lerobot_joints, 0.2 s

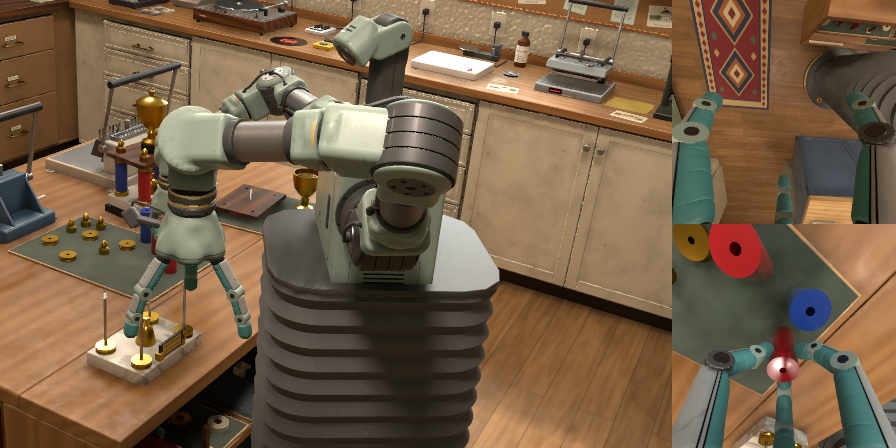R joints 92 78 -121 97 -113 71 28, 385 -515 79, 1 0 -100, -89 46 0, 26, tips 0 -21 146, 18 11 146, -18 11 146. L joints -2 130 12 122 -78 90 -84, 326 363 416, 0 0 -100, 0 -100 0, 142, tips 0 82 147, 71 -41 147, -71 -41 147. Torso joints 419. Base. Camera 314 1382 1019, -15 -90 -41, -99 12 9
{"right_j1.pos": 91.9, "right_j2.pos": 77.9, "right_j3.pos": -120.8, "right_j4.pos": 96.9, "right_j5.pos": -113.3, "right_j6.pos": 71.5, "right_j7.pos": 27.7, "right_grip.pos": 18, "right_thumb_x.pos": 0.0, "right_thumb_y.pos": -21.4, "right_thumb_z.pos": 146.2, "right_index_x.pos": 17.7, "right_index_y.pos": 10.6, "right_index_z.pos": 145.9, "right_middle_x.pos": -18.2, "right_middle_y.pos": 10.9, "right_middle_z.pos": 145.7, "left_j1.pos": -2.4, "left_j2.pos": 130.2, "left_j3.pos": 12.0, "left_j4.pos": 122.3, "left_j5.pos": -77.9, "left_j6.pos": 90.4, "left_j7.pos": -84.1, "left_grip.pos": 100, "left_thumb_x.pos": 0.0, "left_thumb_y.pos": 82.0, "left_thumb_z.pos": 146.6, "left_index_x.pos": 71.1, "left_index_y.pos": -41.0, "left_index_z.pos": 146.5, "left_middle_x.pos": -71.1, "left_middle_y.pos": -41.0, "left_middle_z.pos": 146.5, "t1.pos": 418.8, "forward.pos": 0.0, "left.pos": 0.0, "turn_left.pos": 0.0}

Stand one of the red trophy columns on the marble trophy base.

{"right_j1.pos": 92.0, "right_j2.pos": 77.9, "right_j3.pos": -120.8, "right_j4.pos": 97.0, "right_j5.pos": -113.4, "right_j6.pos": 71.6, "right_j7.pos": 27.8, "right_grip.pos": 7, "right_thumb_x.pos": 0.0, "right_thumb_y.pos": -7.0, "right_thumb_z.pos": 140.1, "right_index_x.pos": -0.5, "right_index_y.pos": 0.1, "right_index_z.pos": 136.1, "right_middle_x.pos": -1.0, "right_middle_y.pos": 0.3, "right_middle_z.pos": 136.8, "left_j1.pos": -2.4, "left_j2.pos": 130.2, "left_j3.pos": 12.1, "left_j4.pos": 122.3, "left_j5.pos": -77.9, "left_j6.pos": 90.4, "left_j7.pos": -84.1, "left_grip.pos": 100, "left_thumb_x.pos": 0.0, "left_thumb_y.pos": 82.0, "left_thumb_z.pos": 146.6, "left_index_x.pos": 71.1, "left_index_y.pos": -41.0, "left_index_z.pos": 146.5, "left_middle_x.pos": -71.1, "left_middle_y.pos": -41.0, "left_middle_z.pos": 146.5, "t1.pos": 418.8, "forward.pos": -0.1, "left.pos": -0.1, "turn_left.pos": 0.0}
